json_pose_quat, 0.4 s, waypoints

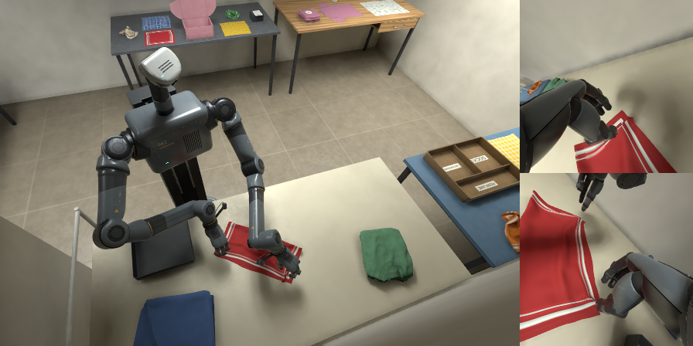R 442 -28 84, -1 -1 -100, 100 -9 -1, 31, tips 17 24 123, 26 71 125, 6 72 124, -15 71 121. L 701 146 84, 0 0 -100, -90 -43 0, 31, tips 17 -23 123, 26 -71 125, 6 -71 124, -13 -40 67. Base. Camera 869 -169 1252, -46 36 -81, 57 82 4
{"right": {"position": [0.442, -0.028, 0.084], "rotation": [0.001, 0.737, 0.676, -0.005], "gripper": 0.031, "thumb": [0.017, 0.024, 0.123], "index": [0.026, 0.071, 0.125], "middle": [0.006, 0.072, 0.124], "ring": [-0.015, 0.071, 0.121]}, "left": {"position": [0.701, 0.146, 0.084], "rotation": [0.000, 0.846, -0.533, 0.002], "gripper": 0.031, "thumb": [0.017, -0.023, 0.123], "index": [0.026, -0.071, 0.125], "middle": [0.006, -0.071, 0.124], "ring": [-0.013, -0.040, 0.067]}, "base": [0.000, 0.000, 0.000]}

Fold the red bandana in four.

{"right": {"position": [0.472, -0.021, 0.086], "rotation": [-0.002, 0.642, 0.767, -0.003], "gripper": 0.032, "thumb": [0.017, 0.023, 0.123]}, "left": {"position": [0.659, 0.159, 0.087], "rotation": [-0.001, 0.830, -0.557, 0.003], "gripper": 0.032, "thumb": [0.017, -0.022, 0.123], "middle": [0.006, -0.071, 0.125], "ring": [-0.013, -0.041, 0.067]}}
